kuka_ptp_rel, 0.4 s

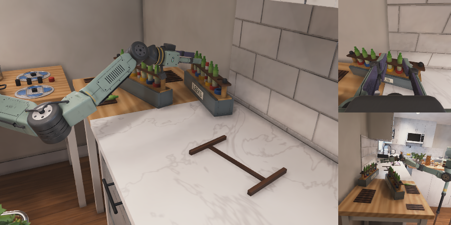R joints 58 89 -67 88 -128 42 -147, 989 -136 210, 97 10 -21, 10 -100 0, 40. Torso joints 612. Base. Camera 447 -1090 512, 38 82 -44, 91 -42 1

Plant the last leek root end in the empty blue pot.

PTP_REL {A1 0.60, A2 12.52, A3 3.51, A4 4.06, A5 17.67, A6 21.56, A7 2.26}
